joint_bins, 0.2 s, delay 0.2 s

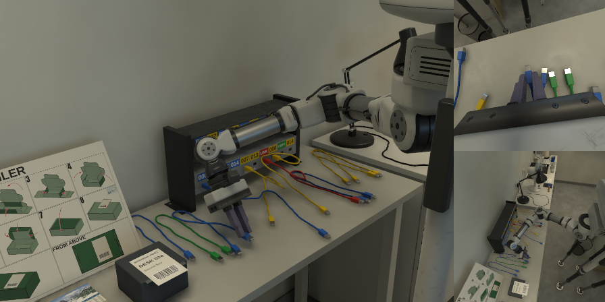R joints 32 82 -105 96 111 -92 -118, 603 144 808, -57 -2 -82, -2 100 0, 13. Torso joints 664. Camera -183 848 1457, 71 -60 -38, -65 -76 -3

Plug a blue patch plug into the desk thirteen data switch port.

138 132 136 129 139 142 161 0 127
